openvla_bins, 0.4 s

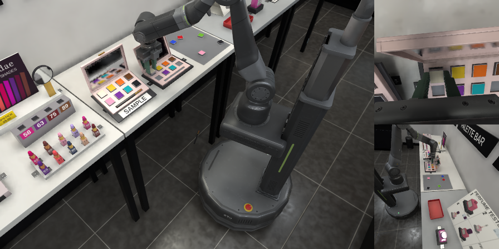R -165 -256 1269, -2 64 77, 66 -57 49, 28. Camera 1708, 1 -64 -77

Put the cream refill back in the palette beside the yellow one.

128 130 131 128 128 128 60
